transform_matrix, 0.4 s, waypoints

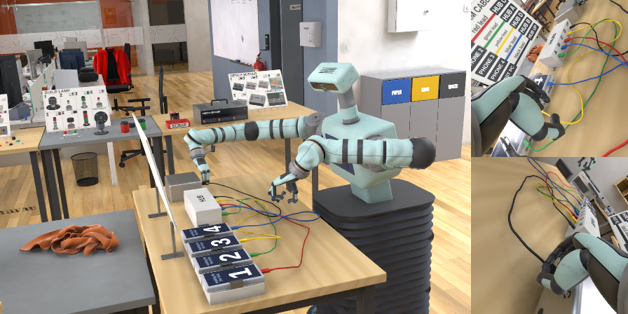R 617 -224 31, 0 1 -100, 0 100 1, 0, tips 17 31 90, 16 43 91, 5 38 54. L 494 329 131, 0 -1 -100, -82 58 -1, 14, tips 14 -21 91, 14 -58 92, 5 -36 62. Base. Camera 1007 1642 696, -26 -92 -28, -96 28 -5
right matrix: -1.000 0.001 0.004 0.617 0.001 1.000 0.005 -0.224 -0.004 0.005 -1.000 0.031; gripper: 0.000; thumb: 0.017 0.031 0.090; index: 0.016 0.043 0.091; middle: 0.005 0.038 0.054
left matrix: -0.577 -0.817 0.002 0.494 -0.817 0.576 -0.007 0.329 0.005 -0.005 -1.000 0.131; gripper: 0.014; thumb: 0.014 -0.021 0.091; index: 0.014 -0.058 0.092; middle: 0.005 -0.036 0.062
base: 0.000 0.000 0.000

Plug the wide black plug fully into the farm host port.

right matrix: -1.000 0.002 0.000 0.616 0.002 1.000 0.007 -0.225 0.000 0.007 -1.000 0.032; gripper: 0.007; thumb: 0.013 0.025 0.091; index: 0.014 0.054 0.092; middle: 0.005 0.036 0.062
left matrix: -0.577 -0.817 0.001 0.495 -0.817 0.577 -0.006 0.329 0.005 -0.005 -1.000 0.131; thumb: 0.014 -0.020 0.091; middle: 0.005 -0.037 0.062
